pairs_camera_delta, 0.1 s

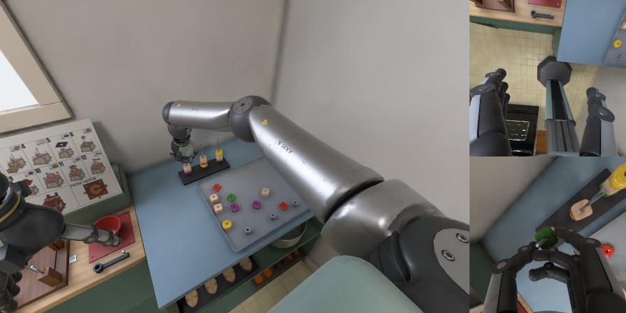R -219 10 875, -14 47 87, 98 19 5, 0, tips 0 -24 146, 23 19 149, 0 -15 123, -23 -20 110. L -289 183 338, 0 74 67, 85 -35 39, 126, tips 0 76 145, 23 -74 147, 0 -74 147, -23 -74 147. Base. Head -32 42. Camera 727, 0 -74 -67

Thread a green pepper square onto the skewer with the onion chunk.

R: position x=+2 y=+21 z=+19 rotation rx=+0.1 ry=-0.1 rz=+0.0 thumb thumb_x=+0 thumb_y=+2 thumb_z=+0 index index_x=+0 index_y=-2 index_z=+0 middle middle_x=+0 middle_y=+0 middle_z=+0 ring ring_x=+0 ring_y=+0 ring_z=+0 | L: position x=+0 y=+0 z=+0 | base forward=+0 left=+0 turn_left=+0.0
